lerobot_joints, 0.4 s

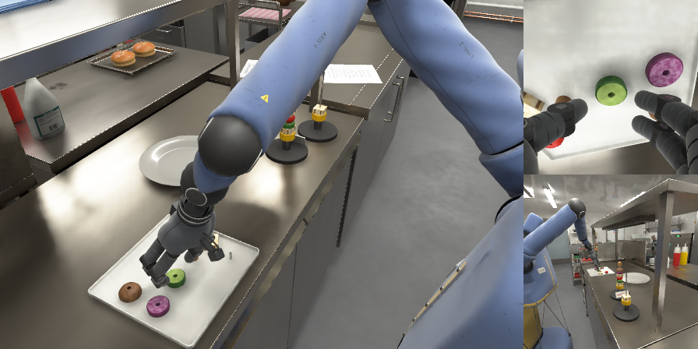R joints 131 -7 -104 112 -62 10 119, 566 300 927, 34 12 -93, -6 99 10, 50, tips 0 -37 177, 15 35 178, -15 35 178. Torso joints 480. Base. Camera 55 542 1552, 59 -55 -59, -68 -74 1
{"j1.pos": 130.7, "j2.pos": -7.2, "j3.pos": -103.6, "j4.pos": 111.7, "j5.pos": -61.6, "j6.pos": 9.8, "j7.pos": 119.0, "grip.pos": 33, "thumb_x.pos": 0.0, "thumb_y.pos": -37.2, "thumb_z.pos": 176.8, "index_x.pos": 15.2, "index_y.pos": 35.4, "index_z.pos": 178.0, "middle_x.pos": -15.2, "middle_y.pos": 35.4, "middle_z.pos": 178.1, "t1.pos": 480.4, "forward.pos": 0.0, "left.pos": 0.0, "turn_left.pos": 0.0}

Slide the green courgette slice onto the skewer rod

{"j1.pos": 129.4, "j2.pos": -8.1, "j3.pos": -105.4, "j4.pos": 111.3, "j5.pos": -60.4, "j6.pos": 8.0, "j7.pos": 119.0, "grip.pos": 33, "thumb_x.pos": 0.0, "thumb_y.pos": -37.0, "thumb_z.pos": 176.8, "index_x.pos": 15.2, "index_y.pos": 35.5, "index_z.pos": 177.9, "middle_x.pos": -15.2, "middle_y.pos": 35.1, "middle_z.pos": 178.1, "t1.pos": 480.4, "forward.pos": 0.1, "left.pos": 0.0, "turn_left.pos": 0.0}
